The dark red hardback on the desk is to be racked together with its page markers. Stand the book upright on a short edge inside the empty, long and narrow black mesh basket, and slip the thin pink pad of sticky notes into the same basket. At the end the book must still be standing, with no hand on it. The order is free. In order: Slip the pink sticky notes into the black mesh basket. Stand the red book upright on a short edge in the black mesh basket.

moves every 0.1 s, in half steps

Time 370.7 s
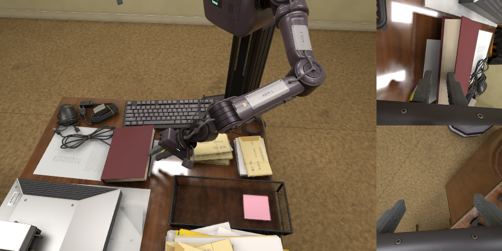C549 R424622522500600500567500426110e462548587 L473685377425567503433425503024e589629413

L478466503500500508500
L472458505500500510500
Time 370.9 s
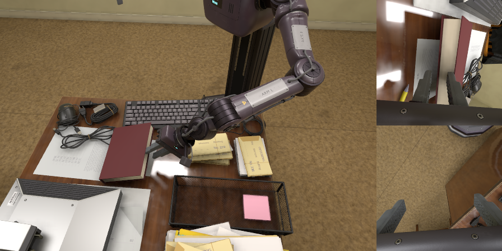C549 R424622522500600500567500426110e462548587 L470682377423564503436423502024e589629413

L468456506500500508500
L464460505
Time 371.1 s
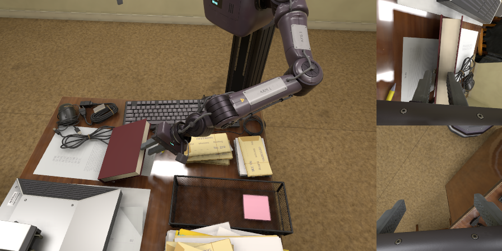C549 R424622522500600500567500426110e462548587 L467677378422562503438422502024e587628413

L462464505
L462466505
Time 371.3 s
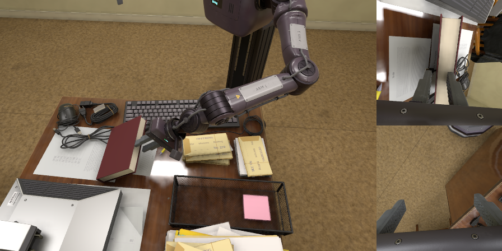C549 R424622522500600500567500426110e462548587 L462673378422562503438421502024e584627412

L460468504
L460470504
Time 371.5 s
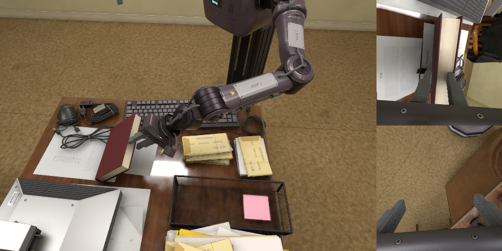C549 R424622522500600500567500426110e462548587 L458669378422562503438421502024e580626412

L460474506500500502500
L462478505500500506500
